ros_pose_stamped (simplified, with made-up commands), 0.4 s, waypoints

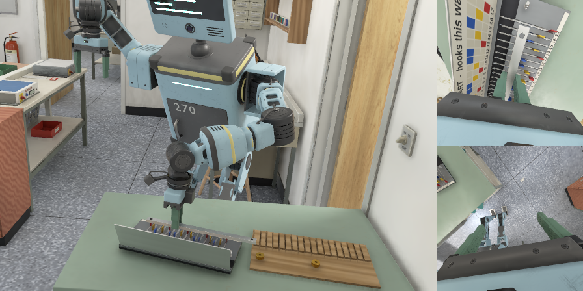R 365 -293 1170, 0 0 -100, 0 -100 0, 110. L 586 201 834, 0 0 -100, -98 -21 0, 16. Base. Camera 1507 713 1477, -86 -37 -35, -42 90 8
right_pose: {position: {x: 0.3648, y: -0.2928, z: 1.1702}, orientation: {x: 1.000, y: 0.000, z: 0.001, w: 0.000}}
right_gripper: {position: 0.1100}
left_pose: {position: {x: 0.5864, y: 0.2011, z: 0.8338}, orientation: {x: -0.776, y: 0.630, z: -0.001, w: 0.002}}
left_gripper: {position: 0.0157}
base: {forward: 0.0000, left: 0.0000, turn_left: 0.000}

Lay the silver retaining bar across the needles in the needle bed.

right_pose: {position: {x: 0.3646, y: -0.2927, z: 1.1706}, orientation: {x: 1.000, y: 0.000, z: 0.001, w: 0.000}}
left_pose: {position: {x: 0.5971, y: 0.1490, z: 0.8078}, orientation: {x: -0.768, y: 0.640, z: -0.001, w: 0.002}}
left_gripper: {position: 0.0004}
